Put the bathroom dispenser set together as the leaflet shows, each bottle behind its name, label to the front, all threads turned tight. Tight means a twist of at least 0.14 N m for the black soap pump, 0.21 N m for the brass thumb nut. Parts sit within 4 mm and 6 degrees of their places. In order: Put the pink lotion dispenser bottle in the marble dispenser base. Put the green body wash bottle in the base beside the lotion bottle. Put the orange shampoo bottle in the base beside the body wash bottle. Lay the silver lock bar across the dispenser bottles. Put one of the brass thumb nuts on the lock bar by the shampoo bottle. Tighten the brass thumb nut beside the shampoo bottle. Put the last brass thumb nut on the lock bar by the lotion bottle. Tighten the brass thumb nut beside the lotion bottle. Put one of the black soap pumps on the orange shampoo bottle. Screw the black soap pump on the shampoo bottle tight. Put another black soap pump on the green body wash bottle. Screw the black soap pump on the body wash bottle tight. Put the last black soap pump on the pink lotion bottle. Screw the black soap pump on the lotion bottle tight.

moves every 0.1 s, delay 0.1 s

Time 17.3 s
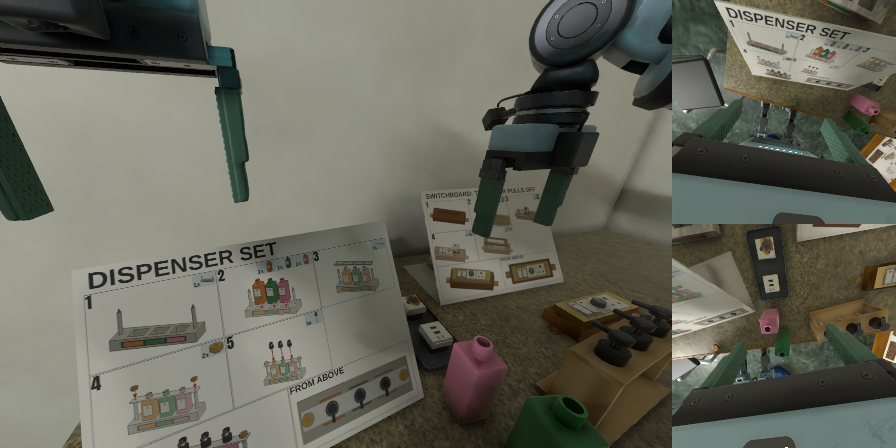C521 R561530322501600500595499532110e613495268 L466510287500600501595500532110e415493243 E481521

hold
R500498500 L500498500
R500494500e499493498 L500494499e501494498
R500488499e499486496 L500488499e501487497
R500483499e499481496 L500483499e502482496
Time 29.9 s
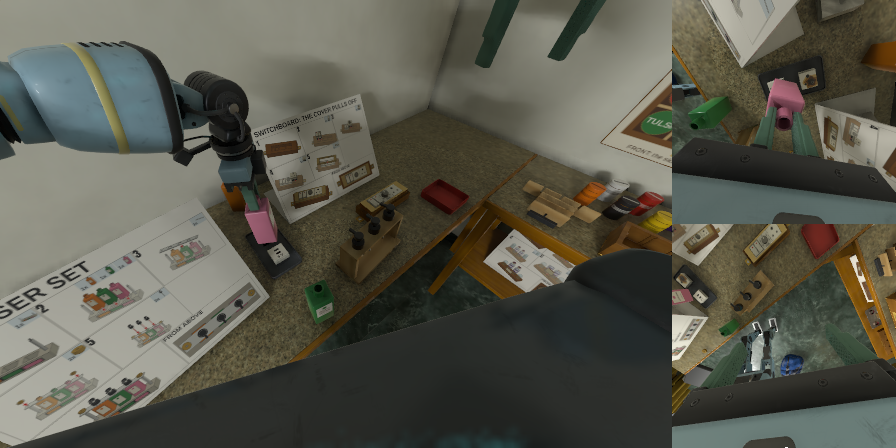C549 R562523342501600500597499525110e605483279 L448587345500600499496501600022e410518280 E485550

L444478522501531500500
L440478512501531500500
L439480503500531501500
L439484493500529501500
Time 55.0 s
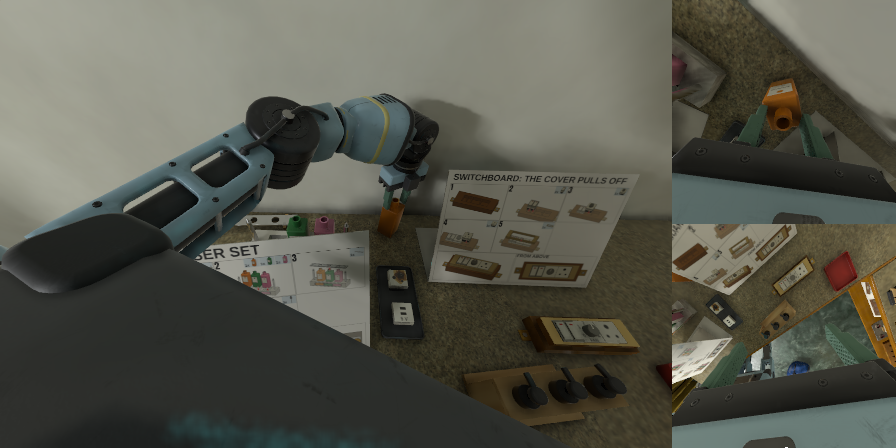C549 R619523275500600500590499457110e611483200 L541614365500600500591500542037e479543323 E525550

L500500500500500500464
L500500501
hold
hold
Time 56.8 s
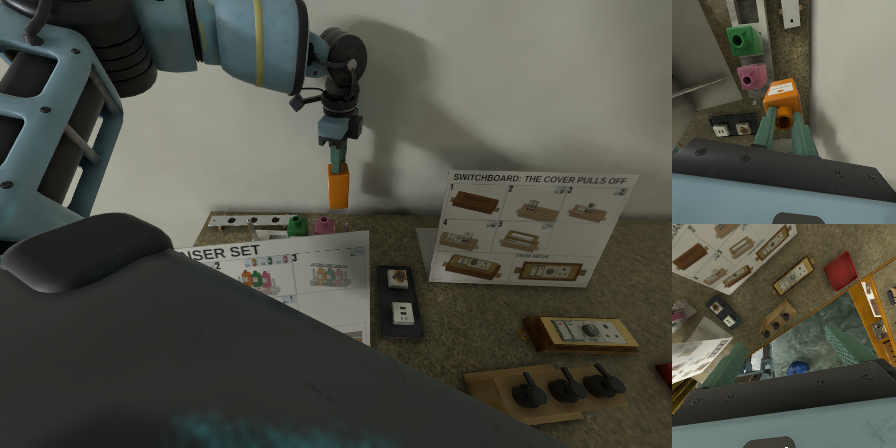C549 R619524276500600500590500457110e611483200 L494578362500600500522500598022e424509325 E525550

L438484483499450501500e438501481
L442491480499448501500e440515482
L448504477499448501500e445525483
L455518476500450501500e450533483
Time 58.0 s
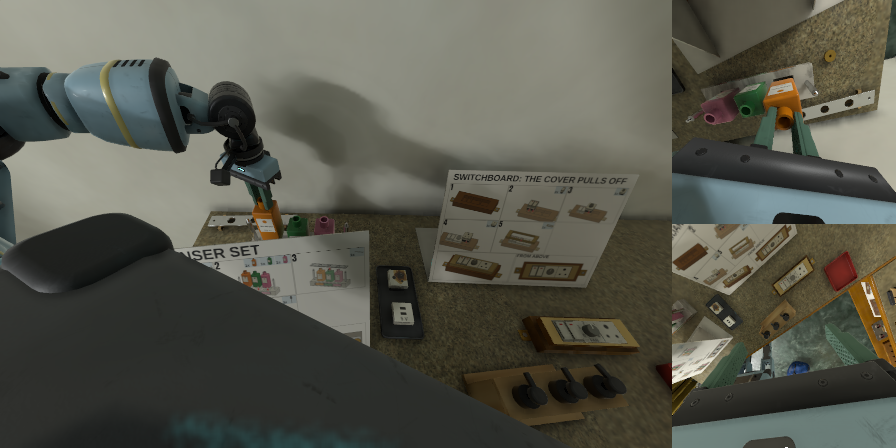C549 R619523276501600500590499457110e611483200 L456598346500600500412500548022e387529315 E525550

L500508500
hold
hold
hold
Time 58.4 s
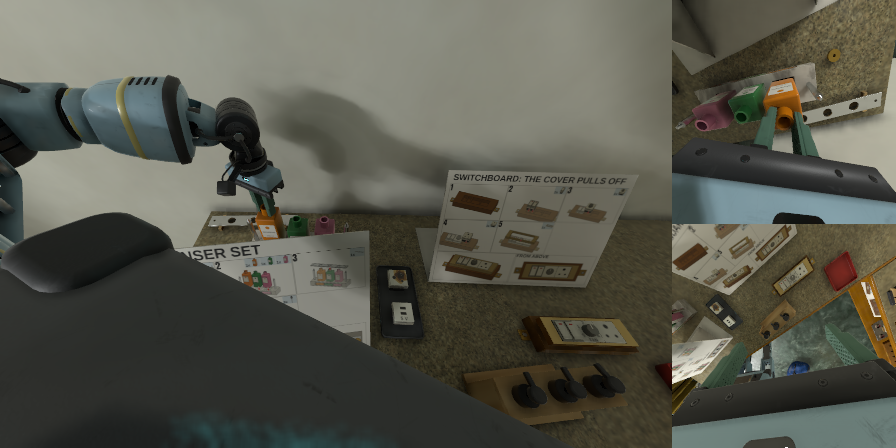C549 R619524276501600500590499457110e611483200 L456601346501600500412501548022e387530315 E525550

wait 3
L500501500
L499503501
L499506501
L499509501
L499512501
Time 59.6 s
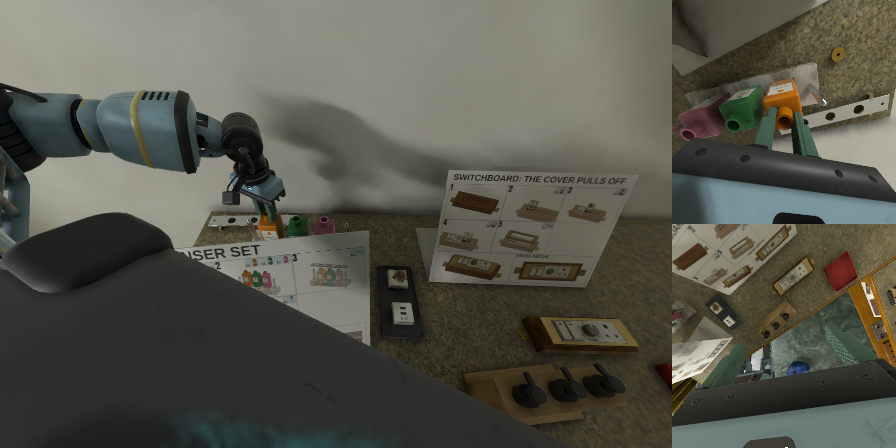C549 R619524276501600500590499457110e611483200 L456609347501600500412501548022e388533316 E525550

L500506500
hold
hold
hold
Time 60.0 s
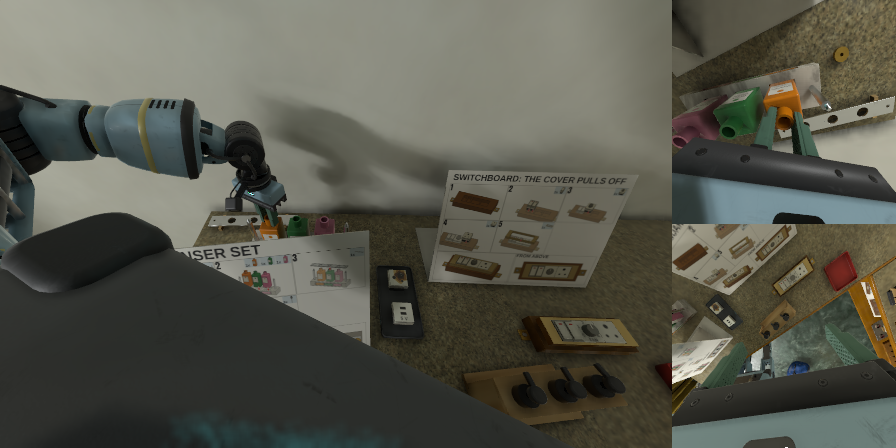C549 R619524276501600500590499457110e611483200 L456611347501600500412500548022e389534317 E525550

L500500500500500500518
hold
hold
hold
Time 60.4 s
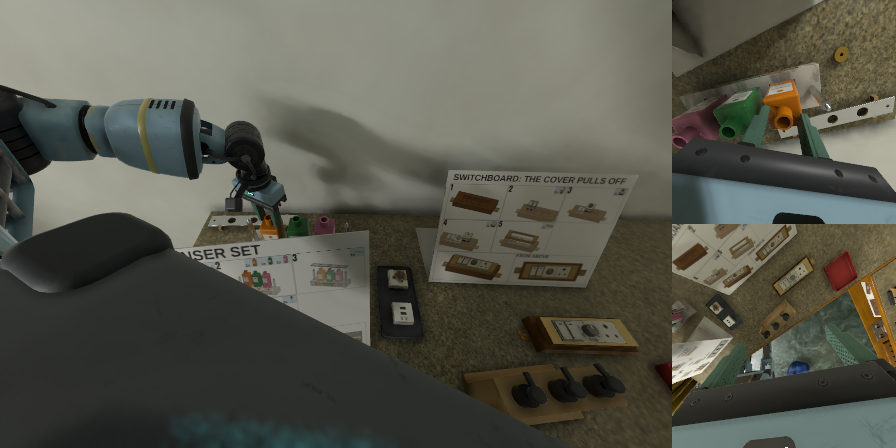C549 R619524276500600500590499457110e611483200 L456611347501600500412500548040e389534317 E525550

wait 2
L500494500
L499487501500501500522
L494481506500507500500
L487481513500516500500
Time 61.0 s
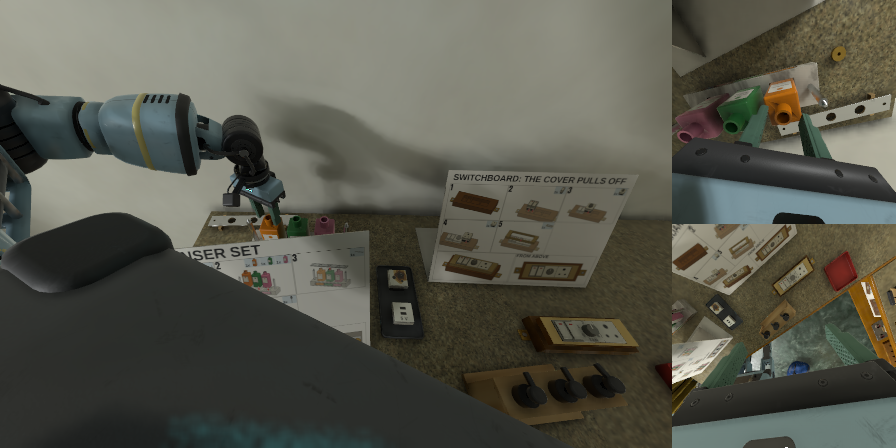C549 R619524276500600500590499457110e611483200 L455607348500600500415500552058e387533315 E525550

L479492523500527500500
L471507531500536500500
L467524534500540500500
L467537534500540500500
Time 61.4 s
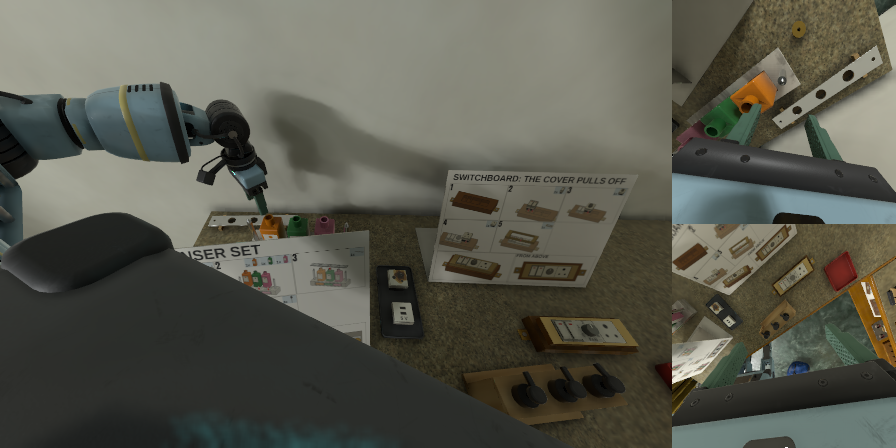C549 R619524276500600500590499457110e611483200 L444609360501600500448501586062e385535314 E525550

L469544531500537500500
L473544527501533500500
L482535519501523500500
L490523511501513500500
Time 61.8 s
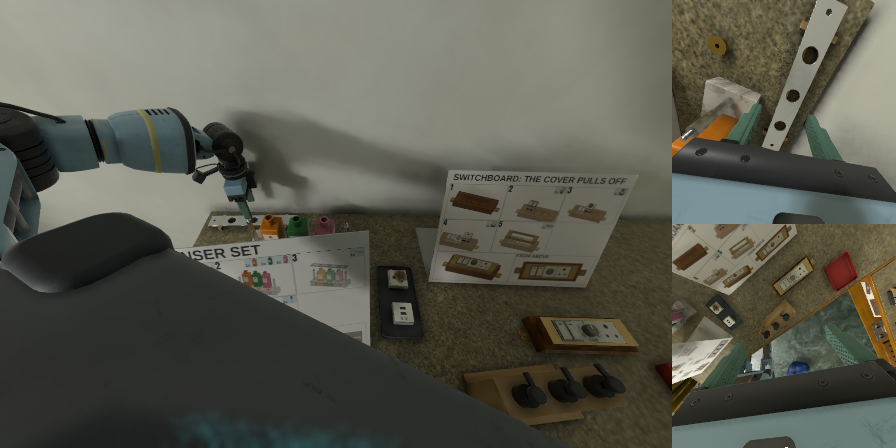C549 R619524276501600500590499457110e611483200 L432626371500600499492501600062e388541316 E525550

L496512505501506500500
hold
hold
L500500500500500500500
hold
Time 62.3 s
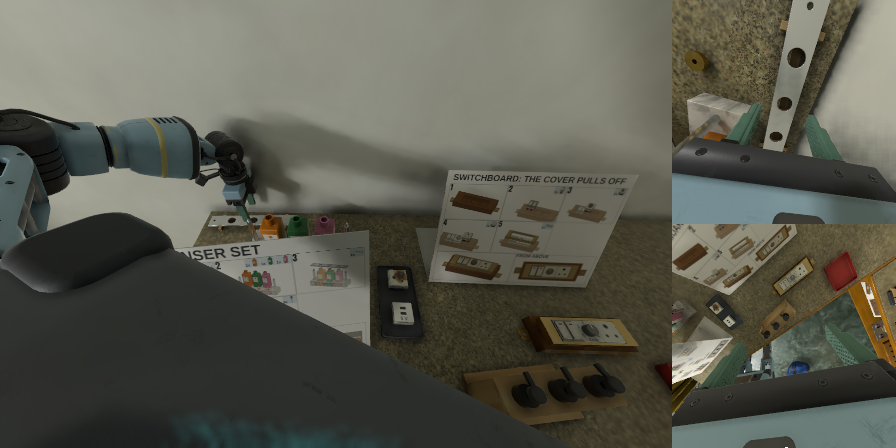C549 R619524276500600500590499457110e611483200 L431629373500600500498500600062e388543317 E525550

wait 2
L501504500
L501509500
L500515500
L499519501
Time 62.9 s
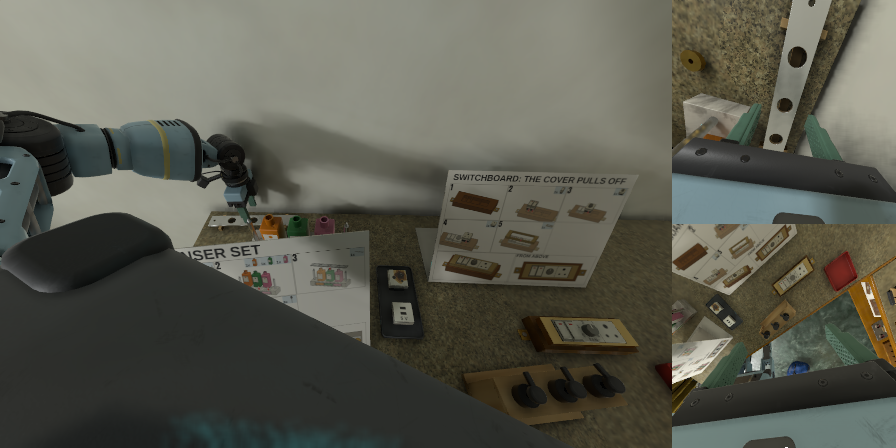C549 R619524276500600500590499457110e611483200 L431633373500600500498500600062e389544318 E525550

L499520501
L500517500
L500511500
L500506500
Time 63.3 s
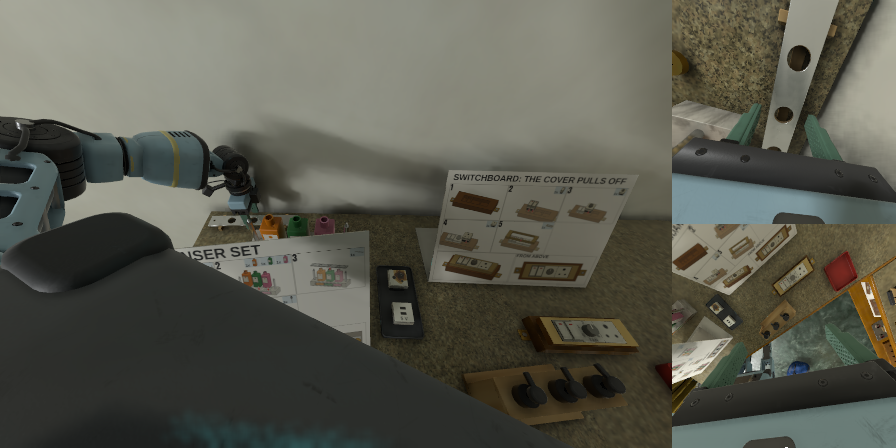C549 R619524276501600500590499457110e611483200 L431640373500600500498500600062e391547319 E525550

hold
L500501500
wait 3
L500500500500501500460
L500500500500501500460
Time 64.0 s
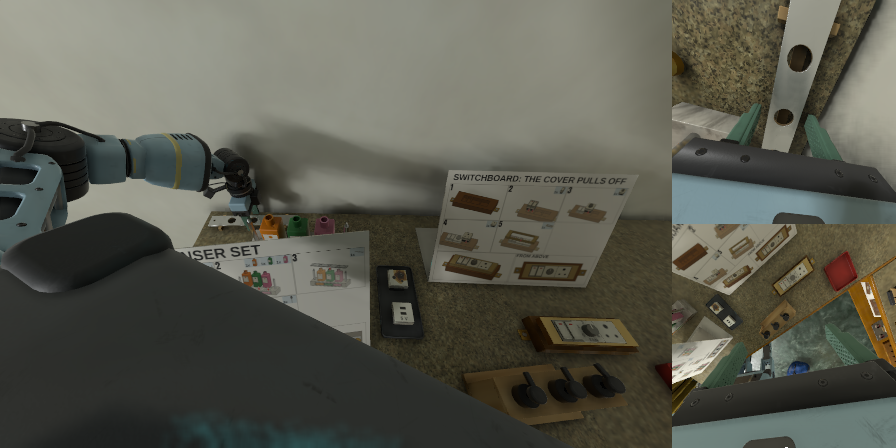C549 R619524276501600500590499457110e611483200 L431641373500600500498500600061e392547319 E525550

L500500500500500500460
L500500500500500500460
L500500500500500500490
L500500500500500500490
L500500500500500500490
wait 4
L501491500e499493500
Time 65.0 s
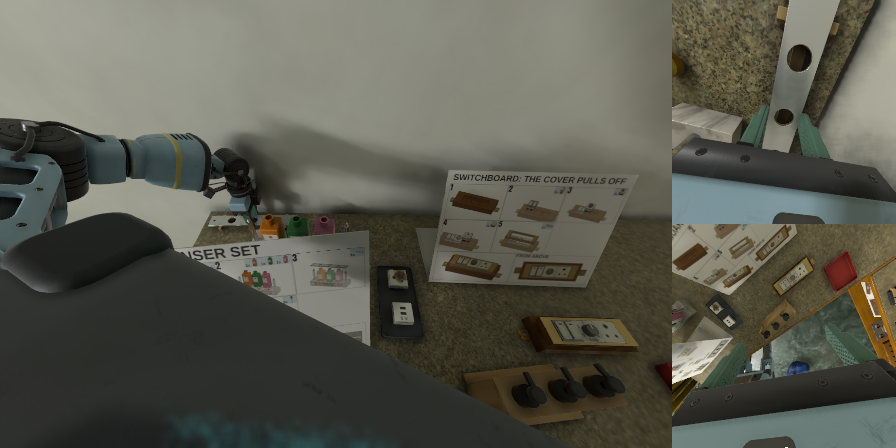C549 R619524276500600500590499457110e611483200 L431641373500600500499500600042e392547319 E525550

L504481500
L515468499
L526459496500501500500
L538455492
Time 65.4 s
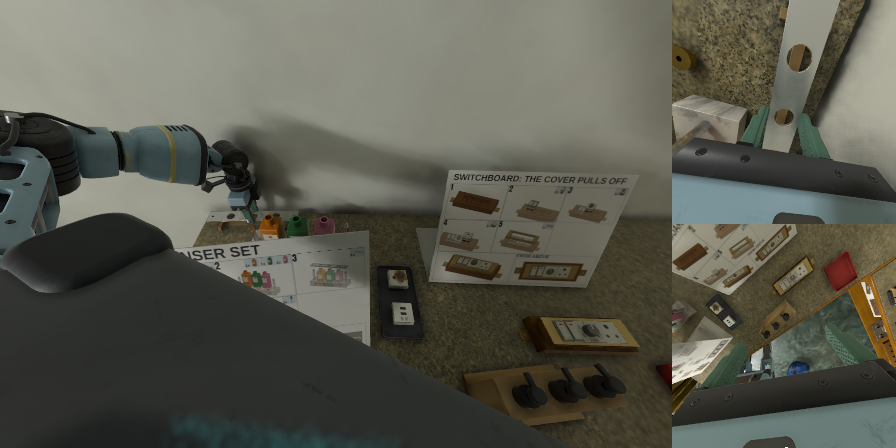C549 R619524276501600500590499457110e611483200 L436631372500600500499500600042e391542319 E525550

L546456488499502500500
L548458482499502500500e514482508
L546459476499502500500e514480507
L543465468500503500500e512482505
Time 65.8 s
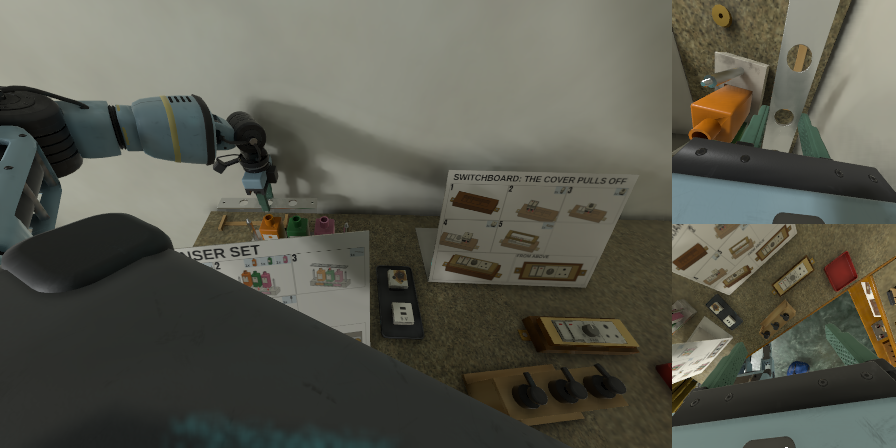C549 R619524275500600499590499457110e611483200 L454612366500600500501500600042e396534321 E525550

L541472462500503500500e513485505
L535485461499502500500e512490505
L527497465499502500500
L516505476
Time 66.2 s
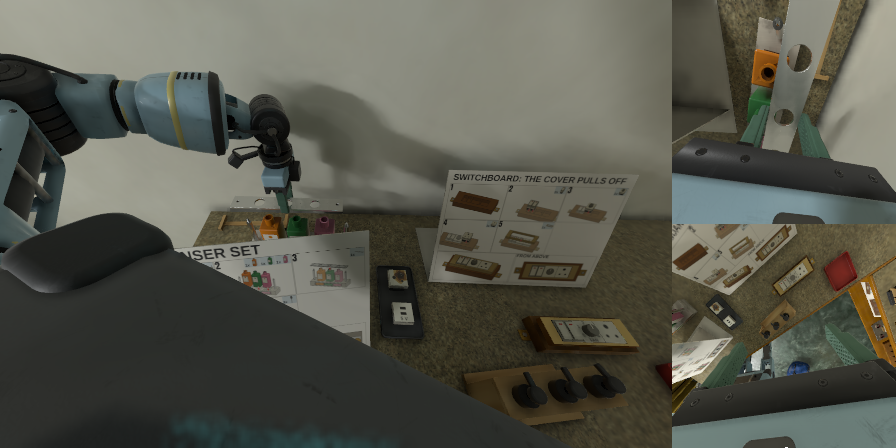C549 R619524276501600500590499457110e611483200 L470602350500600500505500600042e401530324 E525550

L507506488
L502504496
hold
L500500500
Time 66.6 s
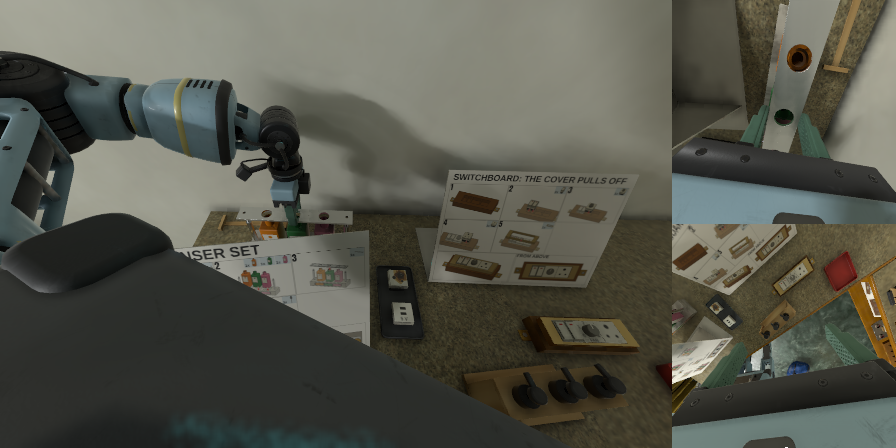C549 R619524276501600500590499457110e611483200 L474604345500600500506500600042e402530324 E525550

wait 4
L500501500
L500502500
L500504501
L500506501
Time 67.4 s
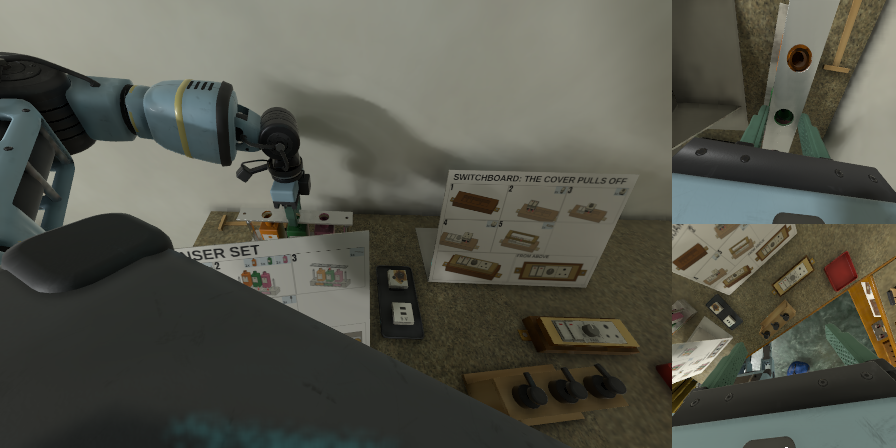C549 R619524276500600500590499457110e611483200 L474605345500600500506500600042e402530324 E525550

L500508500
L500509500
L500509500
L500508500
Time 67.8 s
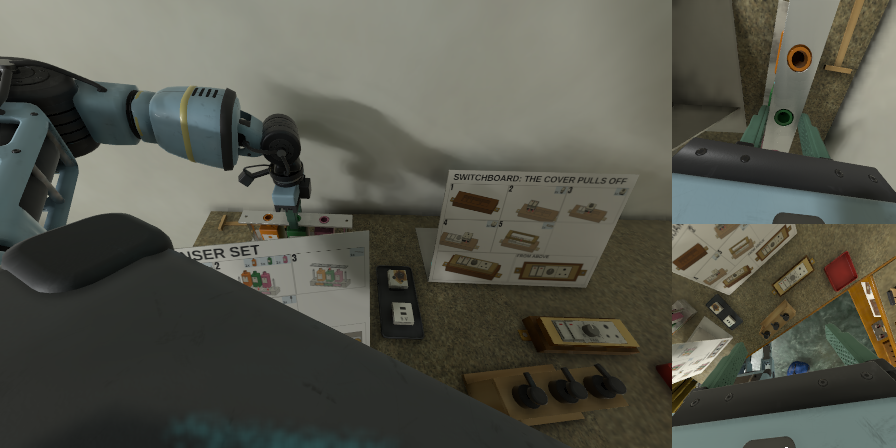C549 R619524276500600500590499457110e611483200 L474609345500600500506500600042e403532325 E525550

L500507500
L500506500
L500505500
hold
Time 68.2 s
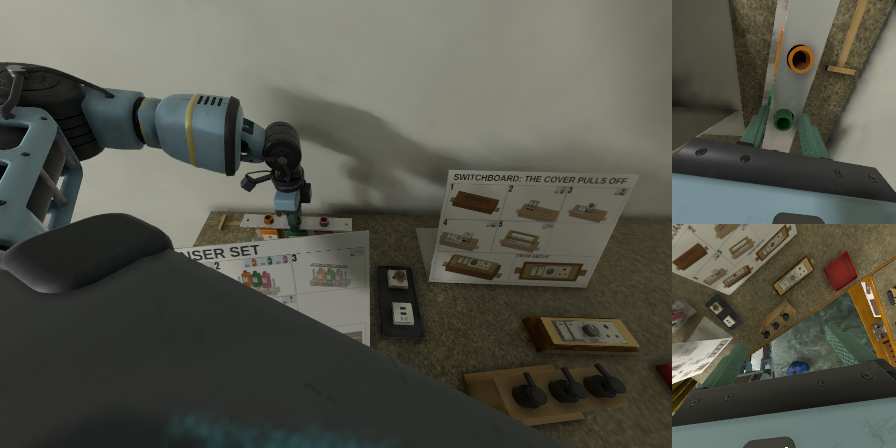C549 R619524276501600500590499457110e611483200 L474612345500600500506500600042e403533325 E525550

hold
L500500500
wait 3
L500500500500500500515
hold
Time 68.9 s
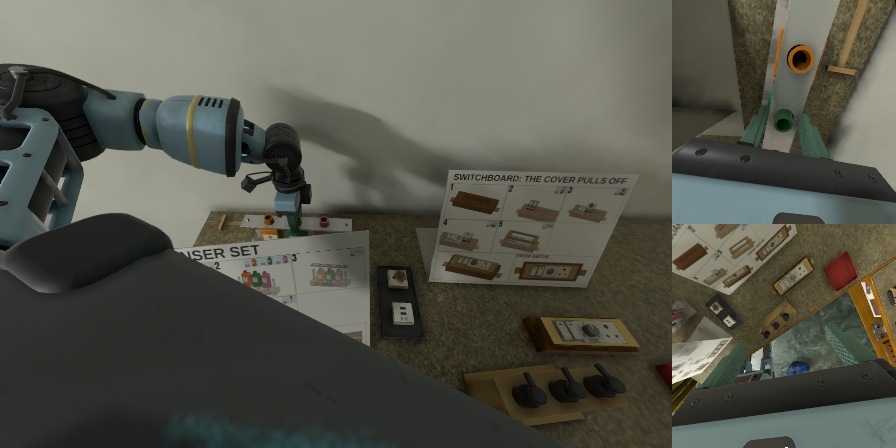C549 R619524276500600500590499457110e611483200 L474612346500600500506500600042e403533325 E525550

hold
hold
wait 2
L500495500
L499488499500499500494
